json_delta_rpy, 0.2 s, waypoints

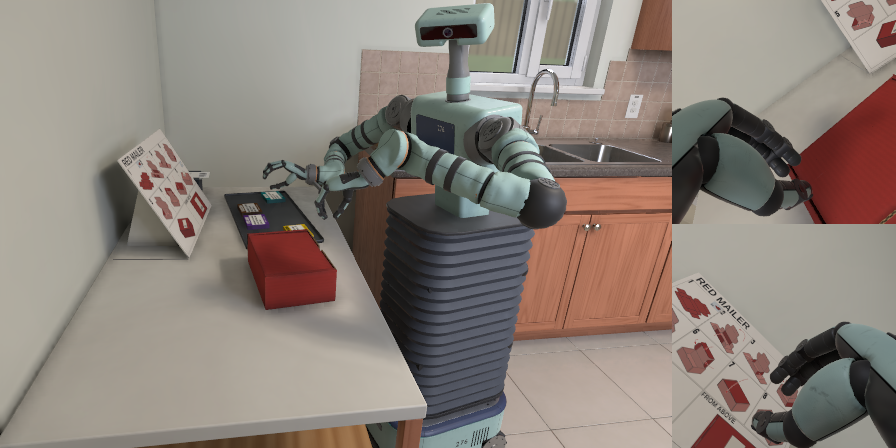R 514 -247 946, 83 -18 -53, 52 -12 85, 26, tips 13 20 104, 18 59 105, 3 58 105. L 505 213 1004, 14 -24 -96, -97 16 -18, 14, tips 12 -26 105, 17 -52 106, 4 -52 105. Base. Camera 891 1115 1359, -38 -85 -36, -92 39 5

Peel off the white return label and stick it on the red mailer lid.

{"right": {"position": {"x": 3.9, "y": -52.9, "z": -1.5}, "rotation": {"roll": -0.1, "pitch": 0.1, "yaw": -0.3}, "grip": 0.31, "thumb": {"thumb_x": 0.3, "thumb_y": 0.3, "thumb_z": 0.0}, "index": {"index_x": 0.0, "index_y": -0.7, "index_z": 0.0}, "middle": {"middle_x": 0.0, "middle_y": 0.1, "middle_z": 0.0}}, "left": {"position": {"x": 0.0, "y": -0.2, "z": 0.1}, "rotation": {"roll": 0.1, "pitch": 0.0, "yaw": 0.0}, "thumb": {"thumb_x": 0.1, "thumb_y": 0.2, "thumb_z": 0.0}, "index": {"index_x": -0.1, "index_y": 0.0, "index_z": 0.3}, "middle": {"middle_x": 0.0, "middle_y": -0.2, "middle_z": 0.1}}}
